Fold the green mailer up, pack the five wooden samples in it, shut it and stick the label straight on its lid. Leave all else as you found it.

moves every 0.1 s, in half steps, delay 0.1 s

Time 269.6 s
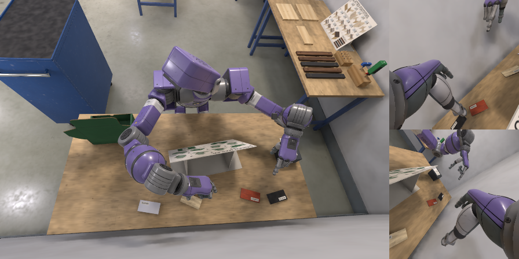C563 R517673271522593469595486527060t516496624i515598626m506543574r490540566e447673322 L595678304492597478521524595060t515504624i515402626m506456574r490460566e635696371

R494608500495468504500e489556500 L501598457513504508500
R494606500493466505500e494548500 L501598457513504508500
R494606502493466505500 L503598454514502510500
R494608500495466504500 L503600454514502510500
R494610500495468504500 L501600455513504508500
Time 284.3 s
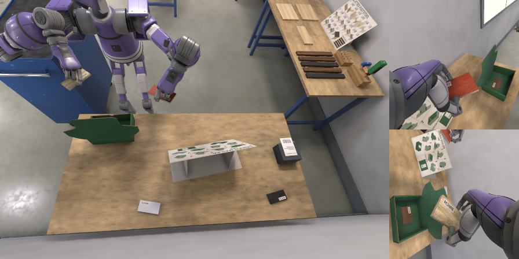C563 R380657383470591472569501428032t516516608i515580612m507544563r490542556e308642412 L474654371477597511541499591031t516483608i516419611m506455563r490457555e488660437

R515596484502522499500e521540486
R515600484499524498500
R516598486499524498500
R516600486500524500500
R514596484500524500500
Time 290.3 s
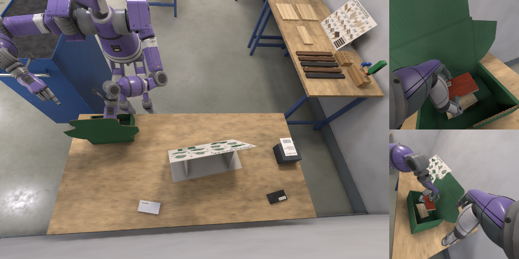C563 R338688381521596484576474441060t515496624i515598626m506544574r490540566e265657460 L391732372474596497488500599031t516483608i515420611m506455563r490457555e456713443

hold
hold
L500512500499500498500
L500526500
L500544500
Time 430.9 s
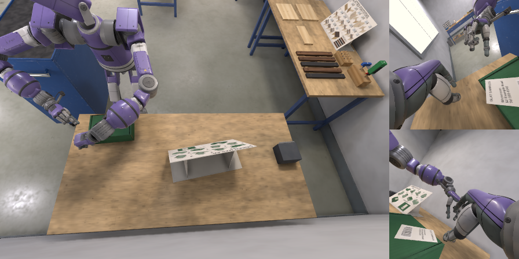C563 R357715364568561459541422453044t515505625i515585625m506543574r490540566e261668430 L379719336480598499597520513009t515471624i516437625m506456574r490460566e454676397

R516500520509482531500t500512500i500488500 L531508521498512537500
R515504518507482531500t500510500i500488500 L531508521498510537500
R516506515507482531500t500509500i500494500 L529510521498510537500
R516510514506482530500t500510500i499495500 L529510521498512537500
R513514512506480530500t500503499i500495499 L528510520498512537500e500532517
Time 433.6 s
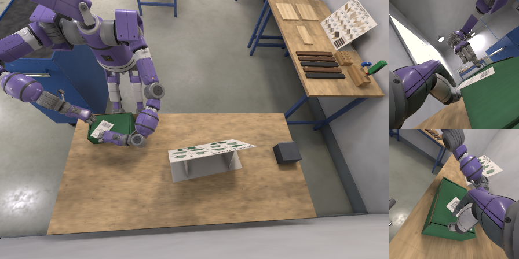C563 R366732376505600499599495488009t515530624i516563626m506544574r490540566e277659406 L386736351426567505567574496009t515471624i516437625m506456574r490460566e455704411

R500514500 L481500500e497496497
R500510500 L487500500
R500510500 L493500498
R500512500 L496502499
L497500499
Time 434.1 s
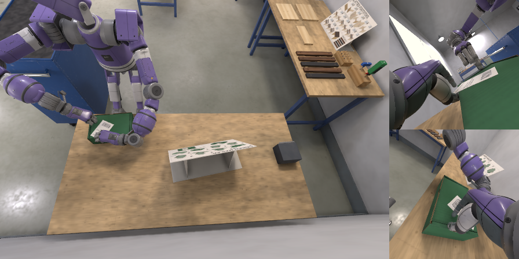C563 R366734376505600499599495488008t515530624i516563626m506544574r490540566e277660406 L381736351426567505567575495009t515471624i516437625m506456574r490460566e453704411

hold
hold
Rt499499501
Lt500498500i500501500
L502496499
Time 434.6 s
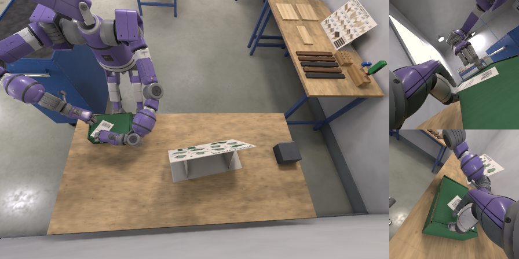C563 R366734376505600499599495488008t515530624i516563626m506544574r490540566e277660406 L381736351426567505567575496009t515471624i516437625m506456574r490460566e453704411

L502490499t501494499i501505499m500501498r500499498
L504486499t501490497i501509497m500500497r500500497
L504484499t501489497i501509497m500500497r500500497
L503486501m501500497r500500497
Rt499498501 L501490504m500500497r500500497
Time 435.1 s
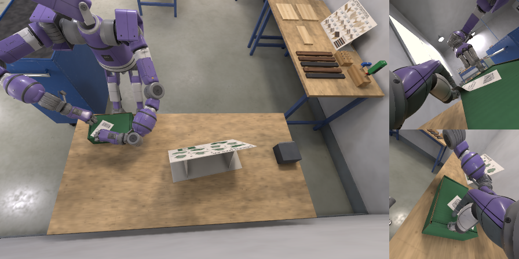C563 R366734376505600499599495488008t515530625i516563626m506544574r490540566e277660406 L382734352426567505567574495000t516461622i517446623m506456571r490460563e455703411

Rt499498500 L499494504i500502500m500500497r500500497
L501496504i500503500m500500497r500500497
Rt498498500 Lt502496499m500500497r500499497
Lm500500497
Lt502498500i500501500m500500497r500499498
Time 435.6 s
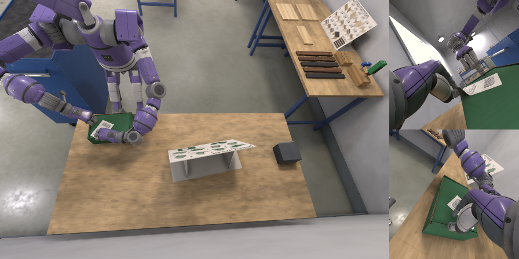C563 R366734376505600499599495488009t516530624i516563626m506544574r490540566e277660406 L382732353426567505567574496000t514460622i517447623m506456567r490459558e457703412

L500500500t502500501i500499501m500499498r500498499
Lm500500501r500499501
Lt502496499i501505498
Rt498498501 Lm501500500r499500500
L500500500t502498500i500503499m500500499r500500499
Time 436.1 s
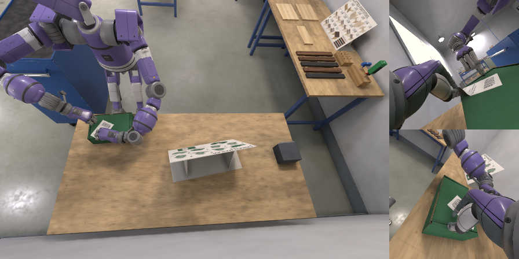C563 R366734376505600499599495488009t515530624i516563626m506544574r490540566e277660406 L382732353426567505566575495000t515460623i517446624m506456565r490458558e457703412

L501500502
L502496506i500503499
L503492508t503496499i501504499
L503488509t503494498i501505498m500499499
Rt497497501 L505484509t504491497i501506498r500499499
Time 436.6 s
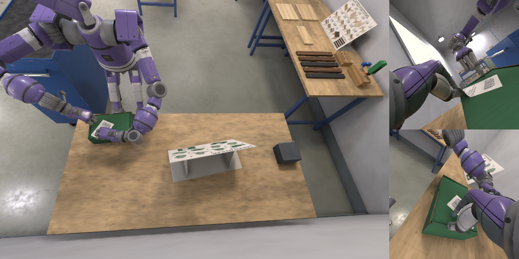C563 R366734376505600499599495488008t516531624i516563626m506544574r490540566e277660406 L382731354426567505567574496000t514462624i517447624m506456564r490458557e459704413

L505480509t504489496i501507497
L503480508t504487495m500500499
R498512501t497496501 L503486503t504485495
Rt497497500 L503490501t504483494
Lt503488496i500500501
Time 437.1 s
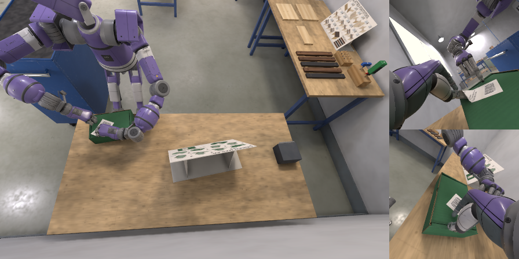C563 R366734376505600499599495488009t515530625i516563626m506544574r490540566e277660406 L383728356426567505567574495000t515464624i517450623m507455563r490457556e462703415

Lt502491497i499497501m500501502r500501502
Lm500501503r500501503
Rt498498500 L501498497i499500500m500501504r500501503
Lt499493498i500502500r500501502
L499502498m500500502
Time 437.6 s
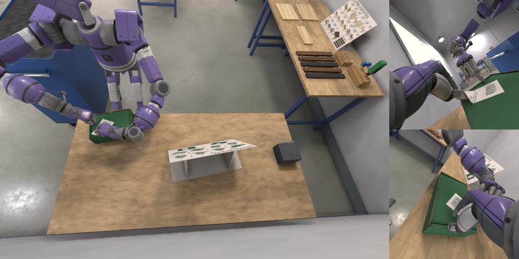C563 R366734376505600499599495488009t514529624i516563626m506544574r490540566e277660406 L383727356426567505567575495000t517462624i517448624m507456566r490458559e462703415

Rt499498501 L499498498
Lr500500501
L502502499t501497499i501503499
L500502500
Rt498495501 L498494501
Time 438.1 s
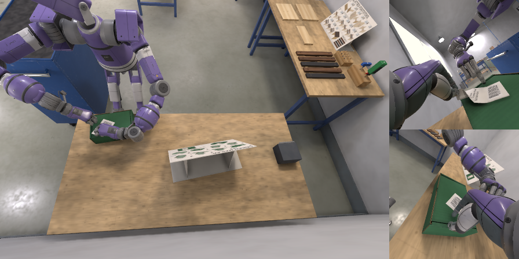C563 R366734376505600499599495488007t515532624i516563626m506544574r490540566e277660406 L383726356426567505566575495000t515459623i517449624m507456568r490459560e462703415

Rt498494502 L495488504t500496499i500501500
L491484505
L490484508
Rt498493501 L490480508t499503501i499497501m500500506r500501505e513490502
L495478508t500499501i500501501m500500507r500501506
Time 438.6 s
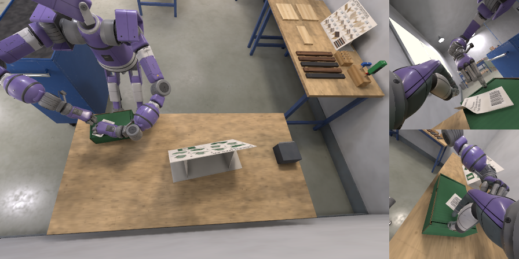C563 R366734376505600499599495488007t515532625i516563626m506544574r490540566e277660406 L382723357426567505567574495000t515458623i517448624m507456568r490459560e464703416

Rt497492501 L496474506t500499501
L498474505t501494498i501506498m500500501r500500501
Rt497492501 L499478504t501487496i502513495m500500497r500500497
Lt502484494i503515494
Rt497491501 Lt501488496i501511496m500500497r500500497
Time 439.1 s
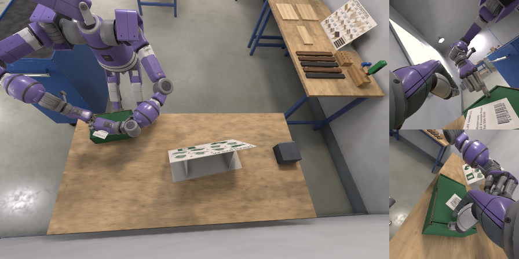C563 R366734376505600499599495488007t515531624i516563626m506544574r490540566e277660406 L381717359426567505567574495000t515459624i517448625m507456573r490460565e467700416

L499500498t501497499i499504499m500500497r500500497
R499500498 Lt500497499i498503499m500500497r500500497
Lm500500497
Rt499497501 Lr500499499
Rt502504500 Lt501496498m499500500r500499500
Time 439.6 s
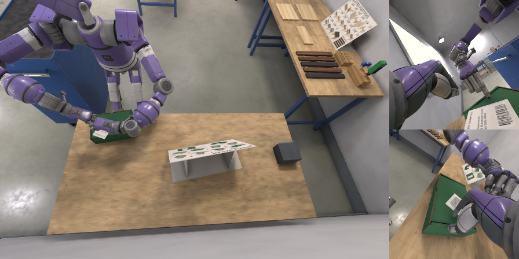C563 R366734376505600499599495488015t513524625i516563626m506544574r490540566e277660406 L381716359426567505567575496000t514459625i518449626m507456568r490460560e467700416

Rt502506499 Li500502499m500500502r500500501
Rt502505499 Lr500500502
L500502500t500496499m500500502
Li500499500m500500502r500500502
Li500499500
Lt501496498m500500502r500501502
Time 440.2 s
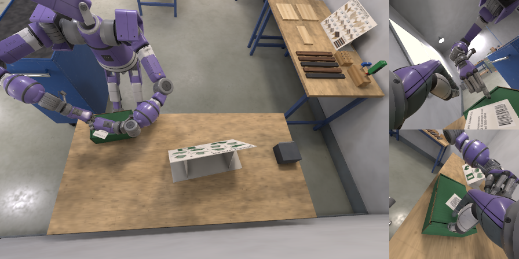C563 R366734376505600499599495488009t515529624i516563626m506544574r490540566e277660406 L381716359426567505567575496000t514461625i518450625m506456570r490459562e467700416

Lt501496499i500498501
Li500499500
Lt500494498i500501499
Li501502499m500500499r500499499
R500496500 L509502497500498500500t500497498i500498500
R501490502 L522506490500496500500t500505499i499490501m500500501r500500501
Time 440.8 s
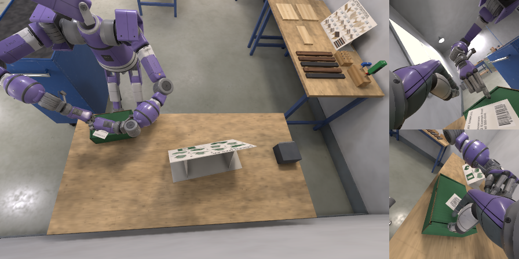C563 R366734376505600499599495488009t515529624i516563626m506544574r490540566e277660406 L381716359426567505566575496000t514461624i518451625m506456572r490459563e467700416

R503488503500498500500 L538512482500494500500t501511500i499484501m500500503r500501503
R508488505500494500500 L551516475500490500500t500511500i498481502
R513494508500490500500 L551522477500490500500i498490499
R517504511500488500500 L540528481500492500500t500502500i498497499
R513512508500490500500 L525536487i499501499
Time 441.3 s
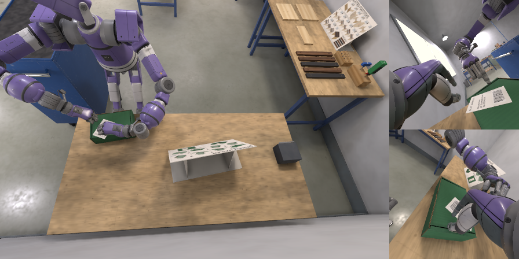C563 R368732377505600499600495493009t515529624i516563626m506544574r490540566e278659405 L392721354425567500567575500013t514472624i516434626m506456574r490460566e469700418

R506516504 L511544494
R501516502 L502550499e487510498
R500514500 L500548500t501499501
R500512500 L500538500
R500512500 L500528500
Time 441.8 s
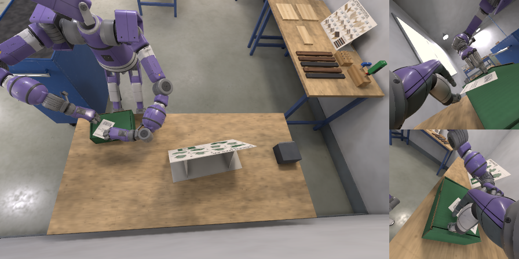C563 R370735378505600500600495496010t515529624i516563626m506544574r490540566e280662404 L395732353425566499566575501011t515472624i515434626m506456574r490460566e466703418

Rt500501500 L500516500t500499500
hold
L499500498
hold
hold
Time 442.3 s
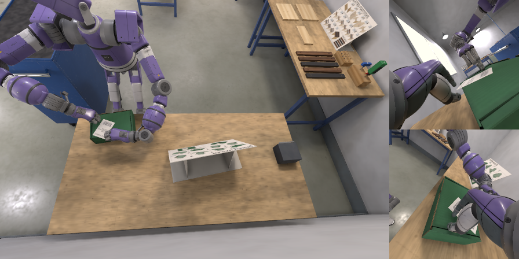C563 R370735378505600500600495496009t515529624i516563626m506544574r490540566e280662404 L394735353425567499567575501011t515471625i515434626m506456574r490460566e464705418

hold
Rt499502500 L501500497
hold
L501500497
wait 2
L493500498
L487502498
L477504500
L470506500
